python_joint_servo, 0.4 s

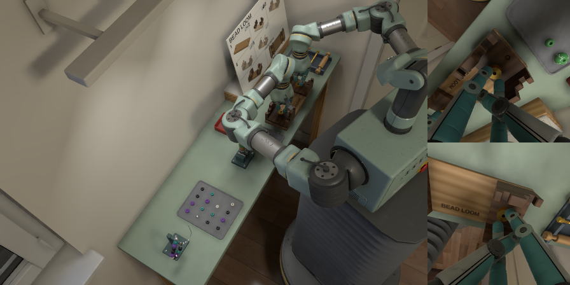R joints 90 35 -104 91 -117 90 -68, 538 -196 76, 0 0 -100, 12 -99 0, 30, tips 0 34 129, 13 12 156, -16 8 156. L joints 75 6 -83 88 -144 116 139, 478 -43 74, 0 0 -100, -13 99 0, 30, tips 0 -34 130, 13 -12 155, -15 -8 155. Torso joints 386. Base. Camera -197 658 1309, 49 -27 -83, -62 -78 -11
right.servo_j([1.569, 0.610, -1.813, 1.584, -2.045, 1.576, -1.186])
right.gripper.move(0.030)
right.move_thumb(0.000, 0.034, 0.129)
right.move_index(0.013, 0.012, 0.156)
right.move_middle(-0.016, 0.008, 0.156)
left.servo_j([1.308, 0.109, -1.449, 1.529, -2.515, 2.024, 2.419])
left.gripper.move(0.030)
left.move_thumb(0.000, -0.034, 0.130)
left.move_index(0.013, -0.012, 0.155)
left.move_middle(-0.015, -0.008, 0.155)
torso.move(0.386)
base.move(0.000, 0.000, 0.000)

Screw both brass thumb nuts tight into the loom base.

right.servo_j([1.603, 0.617, -1.868, 1.608, -2.001, 1.528, -1.818])
right.move_thumb(0.000, 0.034, 0.130)
left.servo_j([1.237, 0.091, -1.354, 1.541, -2.666, 2.156, 2.993])
left.move_middle(-0.016, -0.008, 0.156)
